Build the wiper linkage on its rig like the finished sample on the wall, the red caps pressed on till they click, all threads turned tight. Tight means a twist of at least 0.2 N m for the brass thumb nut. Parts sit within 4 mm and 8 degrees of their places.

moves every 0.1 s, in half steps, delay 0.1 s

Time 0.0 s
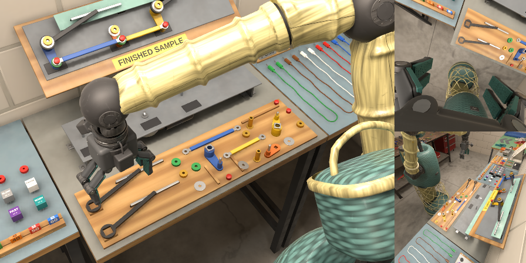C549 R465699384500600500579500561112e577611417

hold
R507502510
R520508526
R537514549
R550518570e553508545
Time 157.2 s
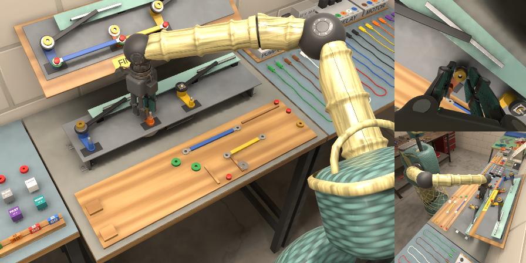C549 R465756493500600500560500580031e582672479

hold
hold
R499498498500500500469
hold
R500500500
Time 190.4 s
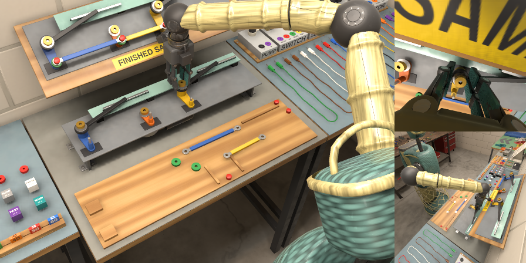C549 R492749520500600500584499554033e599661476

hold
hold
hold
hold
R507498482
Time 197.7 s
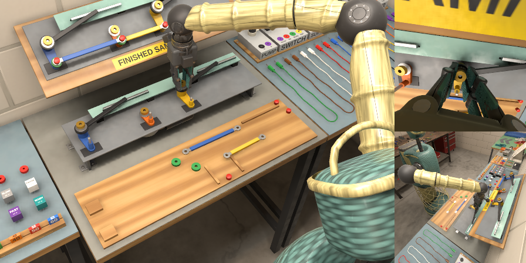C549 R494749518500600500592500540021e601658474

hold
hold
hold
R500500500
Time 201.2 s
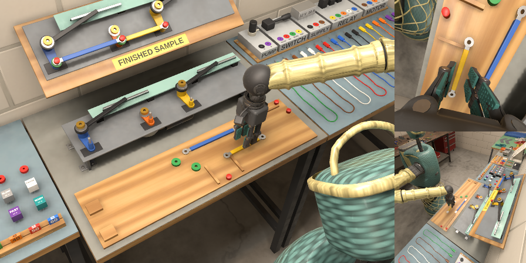C549 R545768478496600496441500581031e664681474

R503536501
R502530499e501516506
R501516497
hold
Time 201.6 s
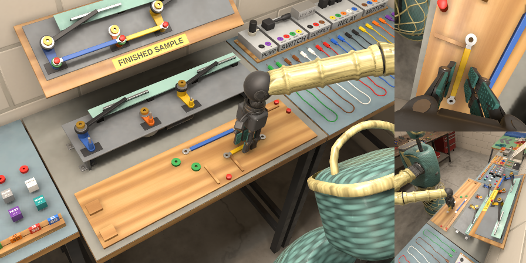C549 R545775478494600496442500581031e664684475

hold
R499500498500500500470
hold
hold
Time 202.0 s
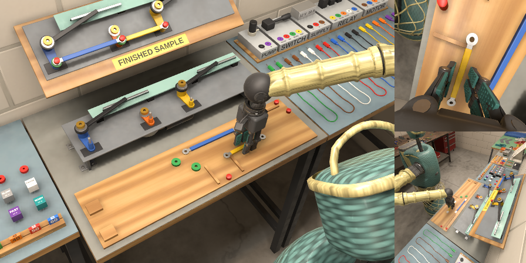C549 R546776478494600496442500581030e664684476

hold
hold
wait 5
R500478500
R498456501
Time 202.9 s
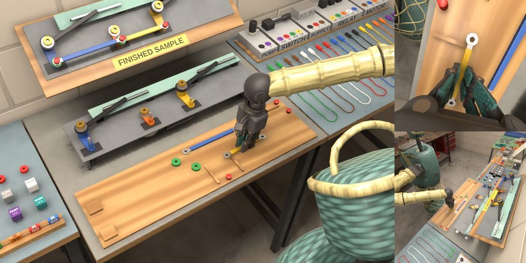C549 R546776478494600496442500581012e665684475

R492434501
R486422502e494472492
R474420505501502497500e481468495
R465430509
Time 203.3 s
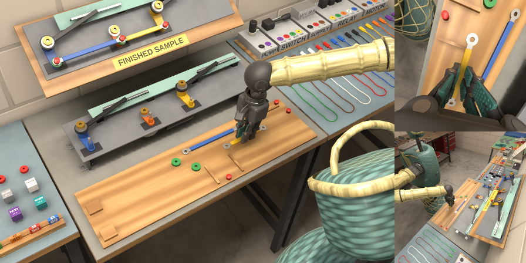C549 R544763478494600496442500581012e665680474

R449436514501502497500
R441442515
R427450519504500498500
R418458523503502497500e414462509
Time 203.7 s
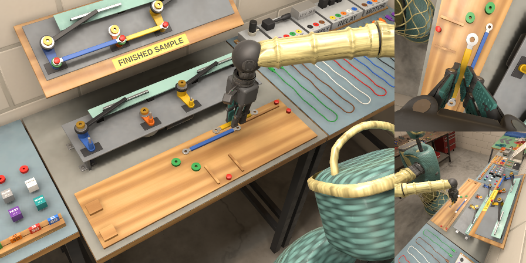C549 R534749481496600497443501582012e655671474

R408466525503502497500e404468510
R403472528e398472508
R401480528504502498500e396478507
R400486527e395484505
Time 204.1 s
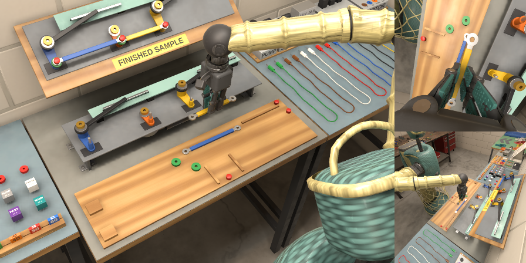C549 R513741488499600498444501583012e629662476

R399496529504502498500e394492503
R401498528e397498500
R420508522e417504500
R444516516e440510503
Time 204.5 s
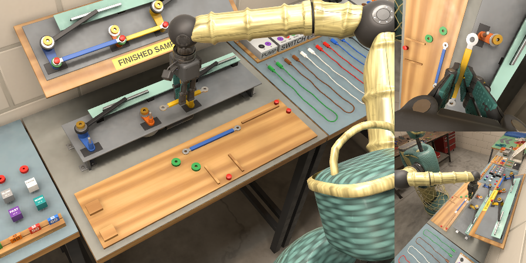C549 R494740493501600499445501583012e611661477

R472520510503502501500e469510503
R491520504
R500516500500500500500
R502512499
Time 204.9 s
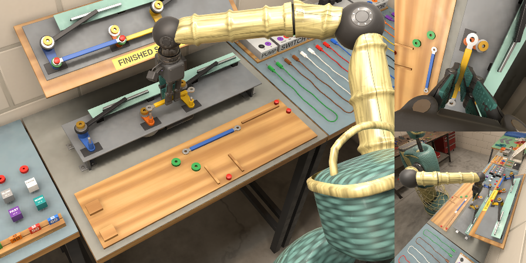C549 R486744496500600500445500584012e602663477

hold
R500502500
hold
hold
hold
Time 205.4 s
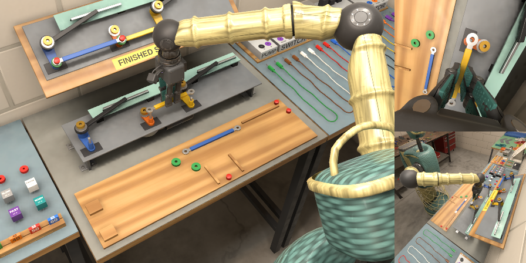C549 R486746496501600500445501583012e602663478

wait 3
R501500497
R501502497
R501504497501500502500
R500508500
R500510500
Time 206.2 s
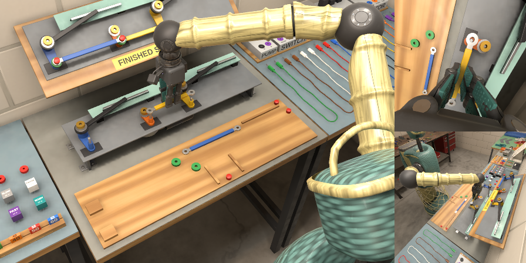C549 R486746495500600500445500584012e603664478

R499510498
R499508498
R499508498
R499508498
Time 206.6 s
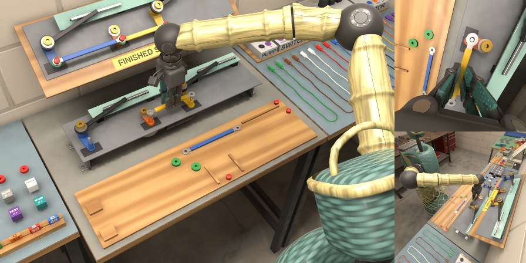C549 R486749496500600500445500584012e603664478

R499508498
R499508498
R499508498
R499508498
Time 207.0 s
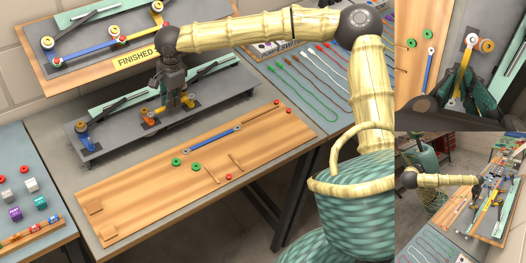C549 R486750495500600500445500584012e602665478

R499510498
R499510498
R500508500
R500508500
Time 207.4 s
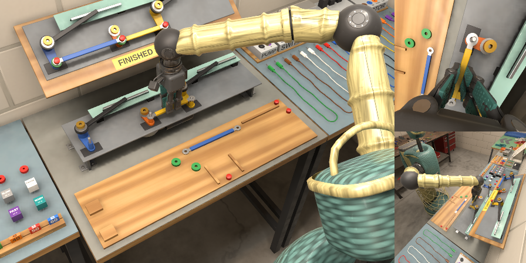C549 R486753495500600500445500584012e602665479

R499506498
Re500506504
hold
hold
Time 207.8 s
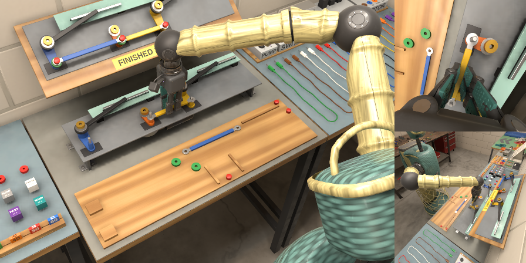C549 R486754495500600500445500584012e602666479

hold
R497500499501500497518
hold
hold
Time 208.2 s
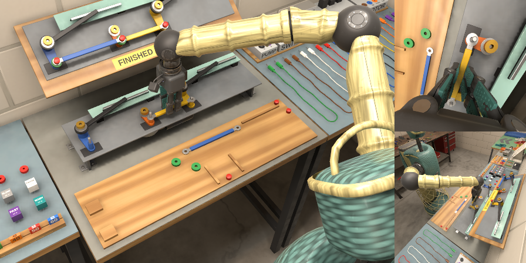C549 R486754495500600500445500584024e602666479

R502500499
hold
hold
hold
R500484500
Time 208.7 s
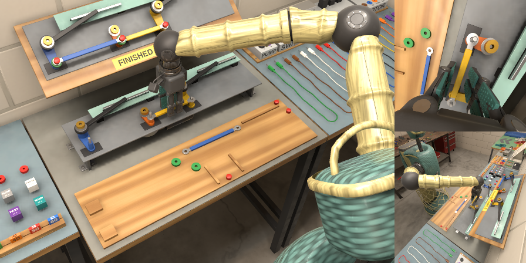C549 R486754495501600500445500584031e601666479

R500468496501500502515
R502466475
R507476451500504500500e511482491
R511490425499508498500e513480490
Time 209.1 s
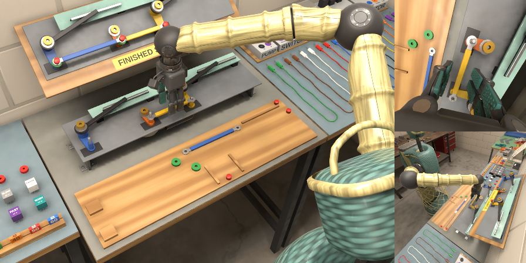C549 R486749493500600501445499584046e603663478

R512500409500510500500e510478489
R512512407500512500500
R511524412498512501500
R509540426498512501500
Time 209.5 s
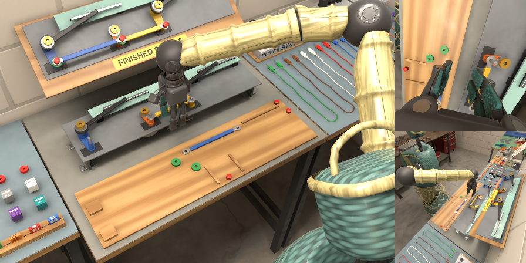C549 R489749476500600501451499587046e605659475

R509554441500512500500e487504501
R508564459499510498500
R505570472497508499500
R500560485
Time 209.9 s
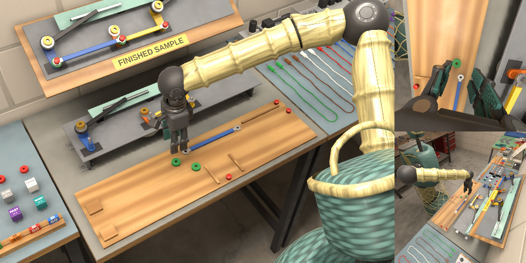C549 R491760462500600501459499591046e602658475

R499544494
R499522498e497514508
R500506500
hold
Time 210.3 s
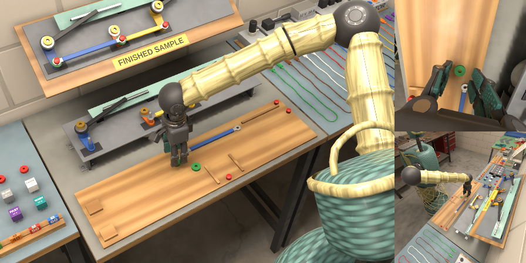C549 R491770460500600500461500592046e599661476

hold
hold
hold
hold
R502516499
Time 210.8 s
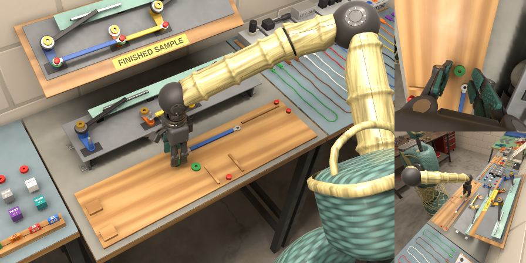C549 R491770460500600500461500592046e599662476

R501532497
R499536498
R500528500
R502516499
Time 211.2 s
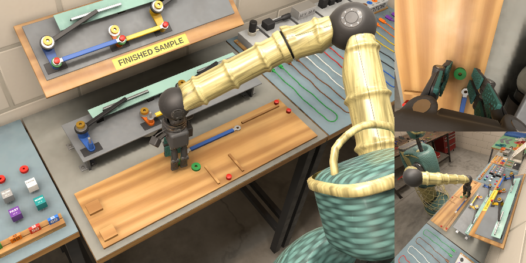C549 R491775460500600500461500592046e597663477

hold
hold
R499498498500502500460
R500498500500502500460
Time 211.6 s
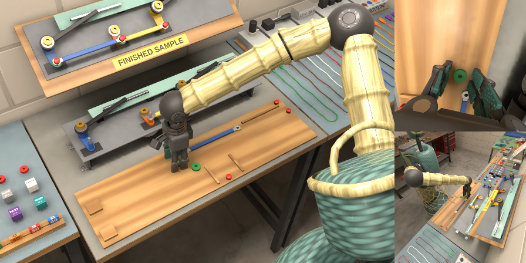C549 R491777460500600500461500592046e597664477

R500500500500500500460
R500500500500500500474
hold
hold
hold
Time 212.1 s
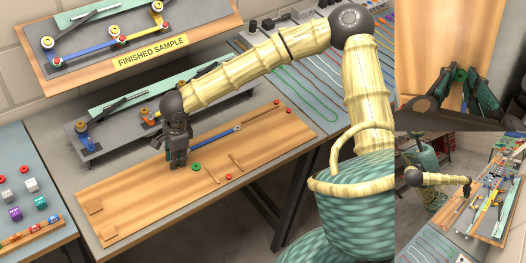C549 R491777460500600500461500592026e597664477

hold
R499480498e509498500
R499456498500502500500e515488495
R499430503500514500500e520470485
R495412504500528500500e521456478
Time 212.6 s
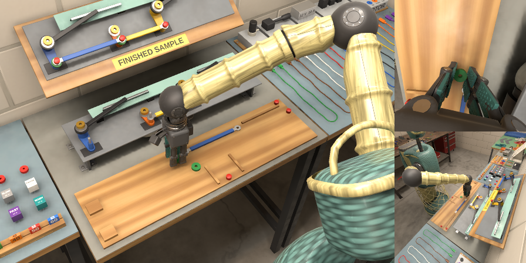C549 R491771460500600500463500593026e599663477

R488402512500540500500e515452474
R482404519500548500500e505452472
R477416528500550500500e494458472
R470430535500548500500e485468476
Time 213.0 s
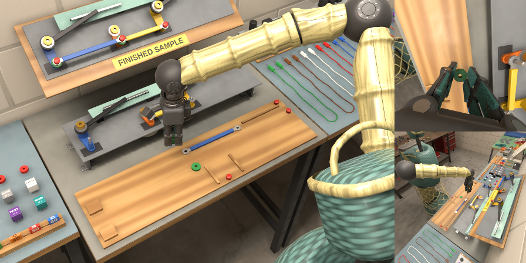C549 R488750464500600500494500600026e602653471

R463446545500546500500e474478481
R455462553502544499500e462488484
R448478560502542499500e451498489
R445494564500538500500e445506494
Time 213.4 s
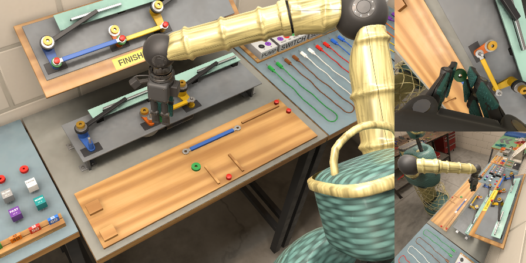C549 R480740474500600500528500596026e596648467

R453508556501528502500e452512499
R466518541503518501500e464516503
R483520521503508501500
R494518507
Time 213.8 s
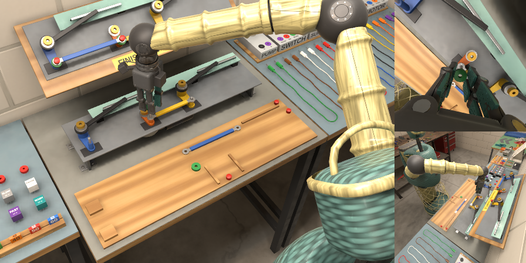C549 R471742485501600500546500589026e586650467

R500516500
R502514499
hold
hold
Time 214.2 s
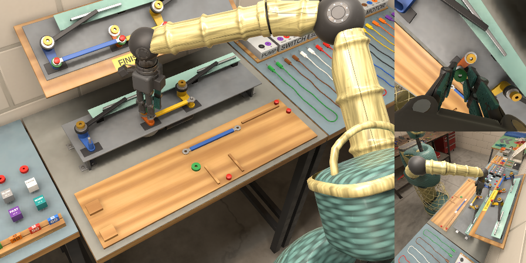C549 R471745485500600500546500589026e585652468

hold
R499500498
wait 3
R500502500
R500506500
R499510498
